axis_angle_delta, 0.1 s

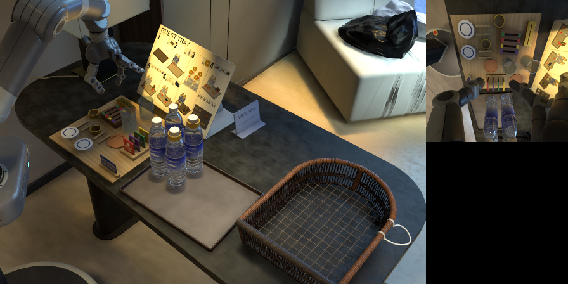R 402 448 995, 5 -5 -100, 82 57 1, 51, tips 0 -38 176, 30 124 157, 0 36 178, -30 122 159. Base. Camera 486 -960 1934, 15 74 -66, 98 -18 2

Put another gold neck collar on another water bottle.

position: -2.8 4.1 -1.4; rotation: 0.06 0.04 1.00 21.1; gripper: 5.1; index: 0.0 0.0 0.1; middle: 0.0 -0.1 0.0; ring: 0.0 0.4 -0.4
base: 0.0 0.0 0.0
